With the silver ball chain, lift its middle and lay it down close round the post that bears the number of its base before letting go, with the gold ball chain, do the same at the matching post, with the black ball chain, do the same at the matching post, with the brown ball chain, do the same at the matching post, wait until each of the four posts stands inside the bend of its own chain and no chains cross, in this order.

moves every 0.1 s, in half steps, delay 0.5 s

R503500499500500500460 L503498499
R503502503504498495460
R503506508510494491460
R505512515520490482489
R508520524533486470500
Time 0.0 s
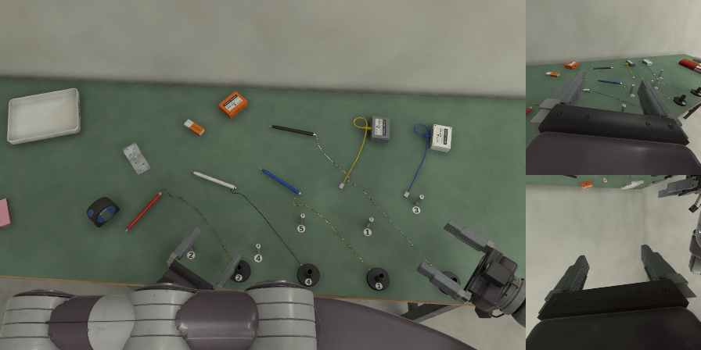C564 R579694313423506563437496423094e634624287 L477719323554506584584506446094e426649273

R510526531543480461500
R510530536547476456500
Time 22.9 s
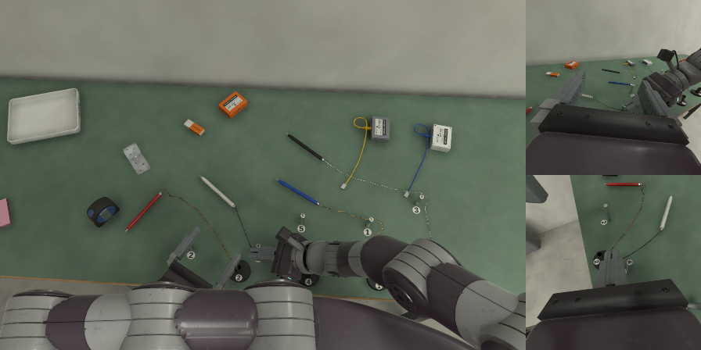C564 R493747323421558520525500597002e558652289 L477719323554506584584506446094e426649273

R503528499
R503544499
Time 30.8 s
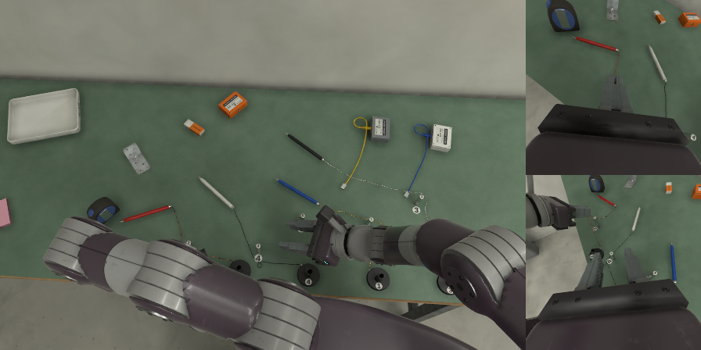C564 R512726328423558527533500594040e571631287 L451747328466561572591500542002e432656301

hold
hold
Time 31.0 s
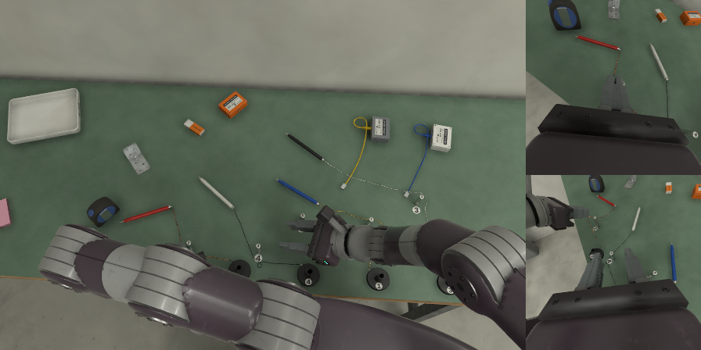C564 R512726328423558527533500594040e571631287 L451747328467561572591500542002e431656298

hold
hold
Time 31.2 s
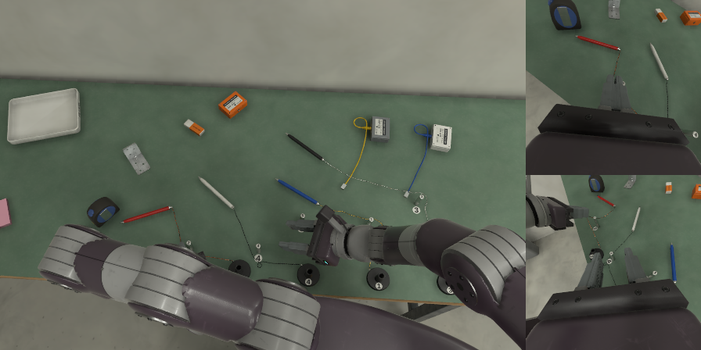C564 R512726328423558527533500594040e571631287 L451747328467562571591500542002e431656298

L499512497
L496530494
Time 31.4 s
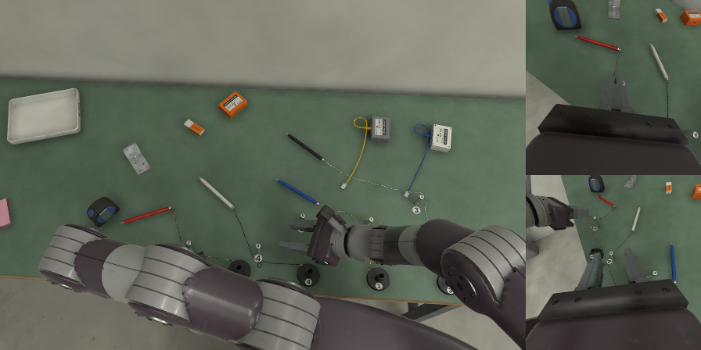C564 R512726328423558527533500594040e571631287 L451747328467562571591500542002e431656298

L495546490
L497556490
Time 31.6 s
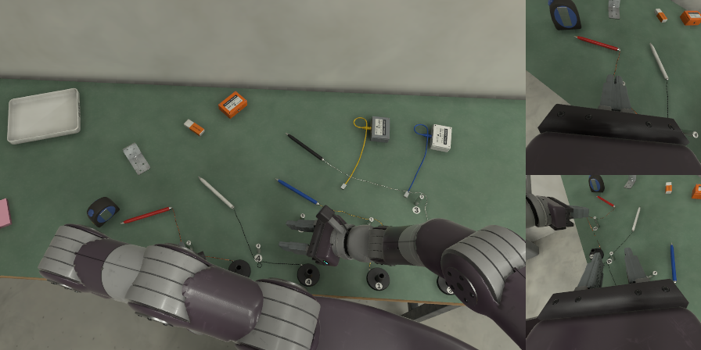C564 R512726328423558527533500594040e571631287 L451747328467562571591500542002e431656298

L498548493
L500532494
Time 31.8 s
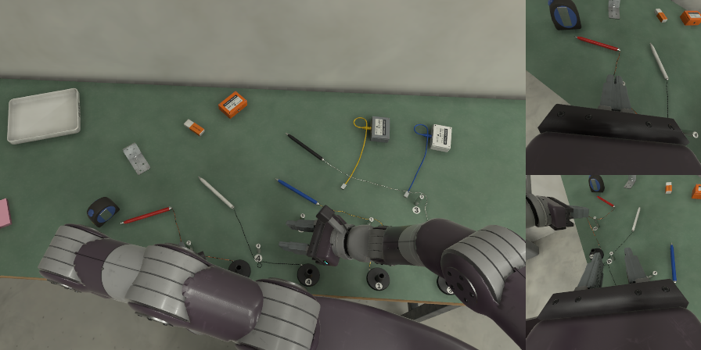C564 R512726328423558527533500594040e571631287 L451748328467562571591500542002e431656298

L501516496
L503506499498500499507
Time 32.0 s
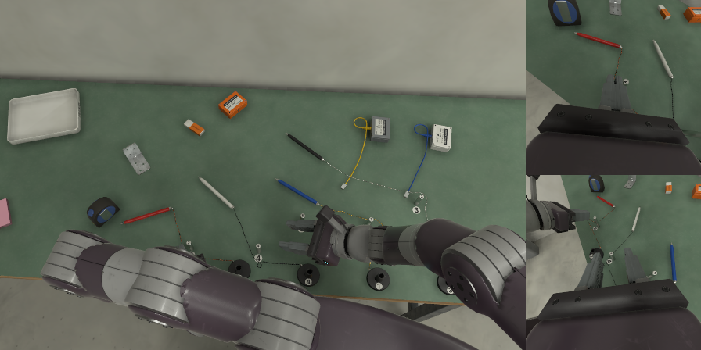C564 R512726328423558527533500594040e571631287 L450752327467561572591500542002e431659297

hold
hold
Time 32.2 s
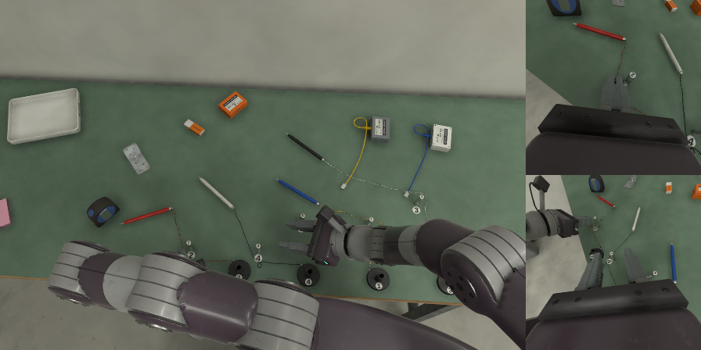C564 R512726328423558527533500594040e571631287 L450759326467561572591500542002e431665294

hold
hold
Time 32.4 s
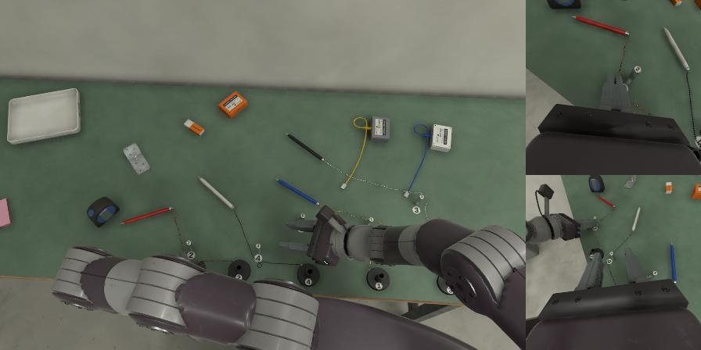C564 R512726328423558527533500594040e571631287 L450762326467561572591500542002e431669293

hold
L503482499
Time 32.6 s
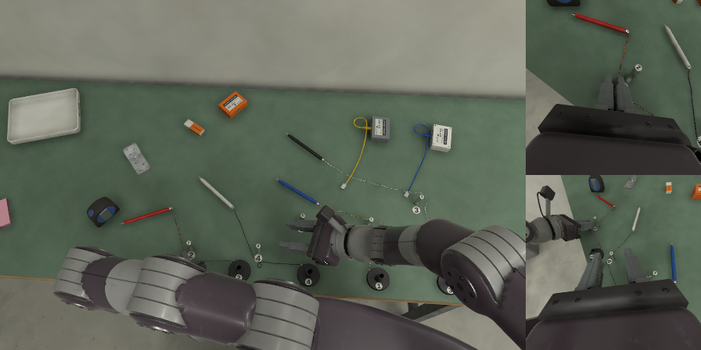C564 R512726328423558527533500594040e571631287 L450762326467562571591500542008e431669293

L503460497
L504434495
L505412491501500503532
L508400486
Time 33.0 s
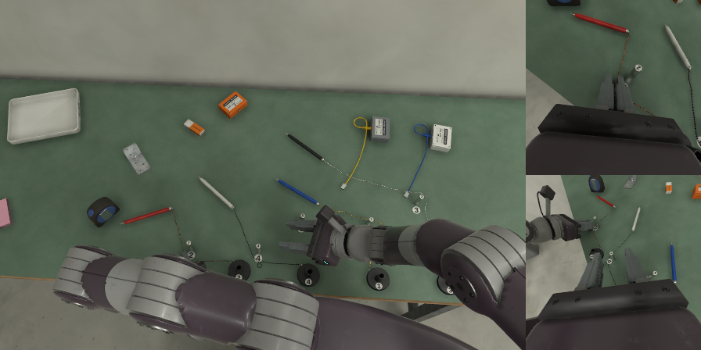C564 R512726328423558527533500594040e571631287 L450762326467562571591500542008e431669293

L512398481500500500500
L516408470e518402441
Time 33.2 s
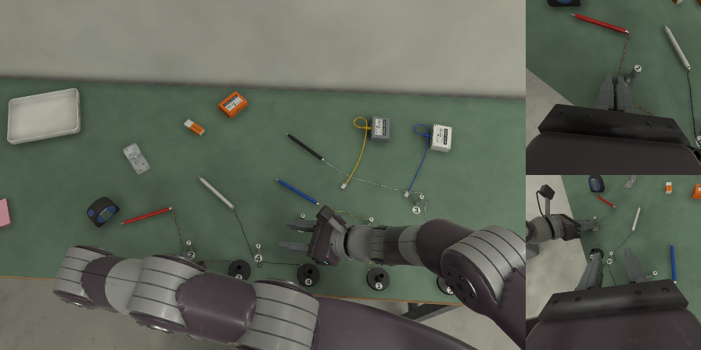C564 R512726328423558527533500594040e571631287 L450761326467562571591500542008e431668294

L520424463e527414418
Re500500500 L521454461e526448416
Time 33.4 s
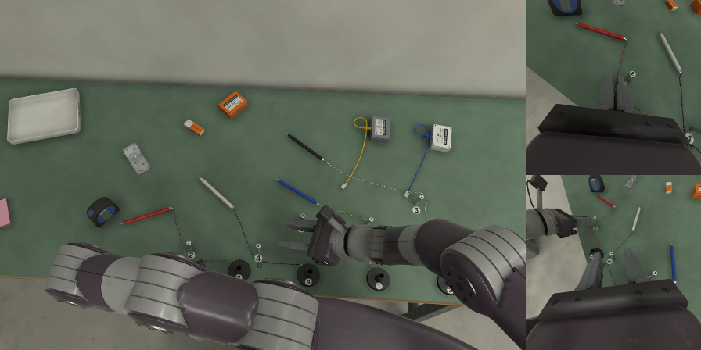C564 R512727328423558527533500594040e571631287 L450754325467562571591500542008e430661293

R503498499 L516482468
L511496483
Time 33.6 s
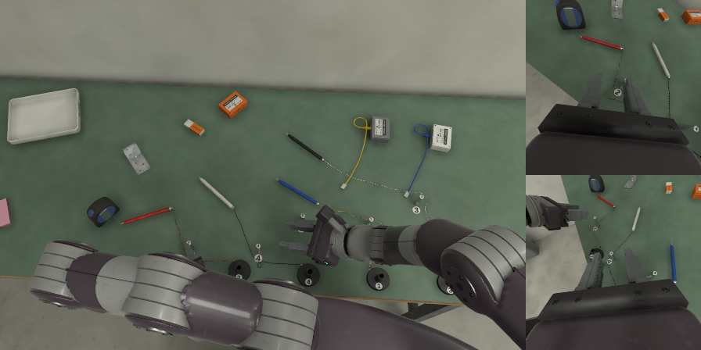C564 R512727328423558527533500594040e571631287 L450743324466562571590501543040e430652290

L504498495
hold
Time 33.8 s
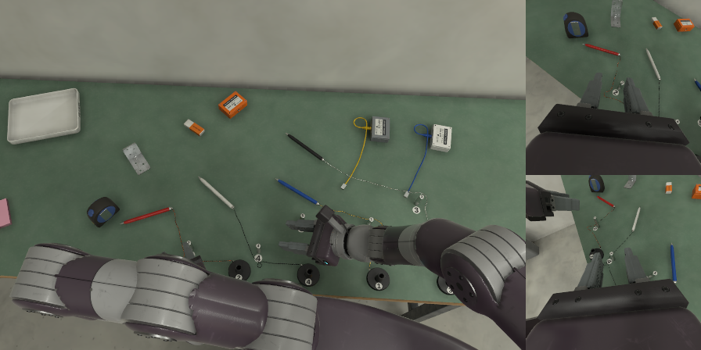C564 R512727328423558527533500594040e571631287 L452733321466562571590501543040e431641285

hold
hold
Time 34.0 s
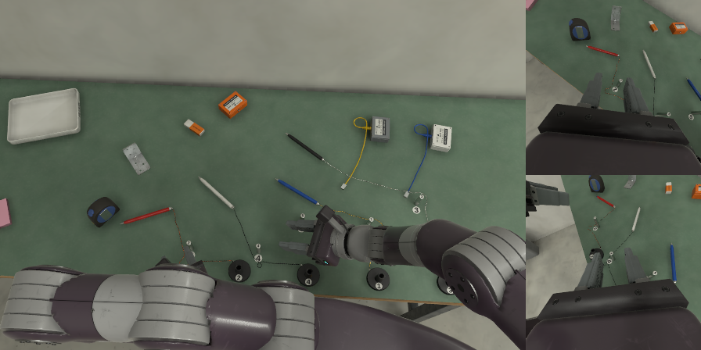C564 R512726328423557527533500594040e571631287 L454727317466562571590501543040e434635275

hold
hold
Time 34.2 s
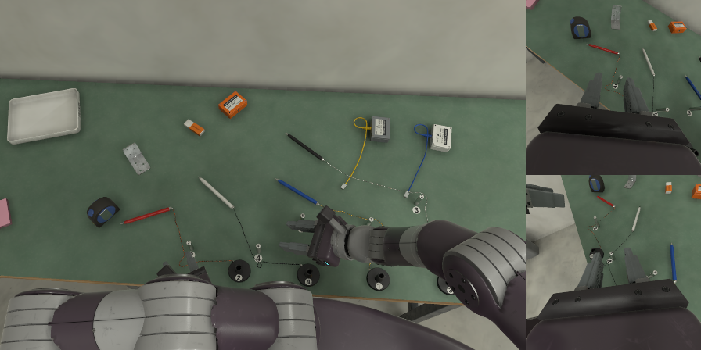C564 R512726327423558527533500594040e571631287 L455727314466562571590500543040e435635270

hold
hold
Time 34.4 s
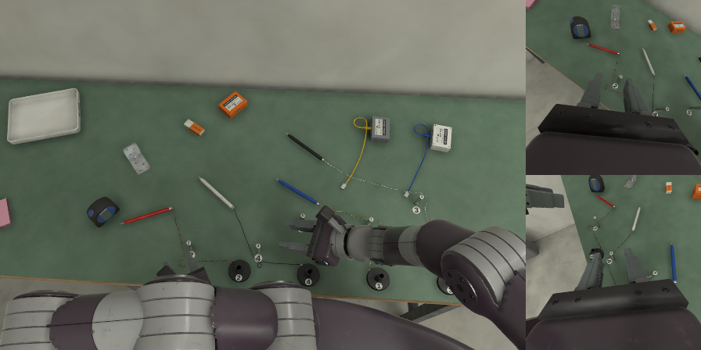C564 R512727328423558527533500594040e571631287 L455727315466562571590500543040e435635270

hold
hold
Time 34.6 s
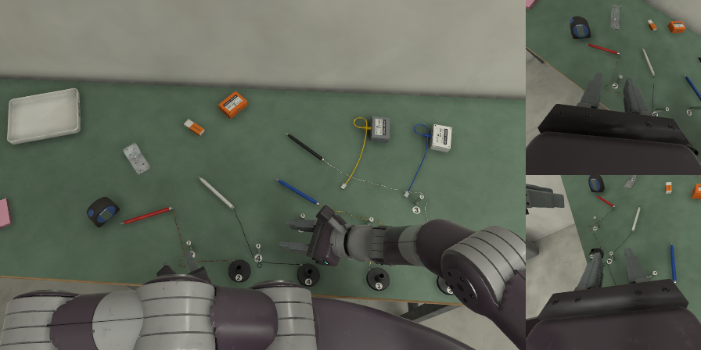C564 R512727328423558527533500594040e571631287 L455727314466562571590500543040e435635270

hold
hold
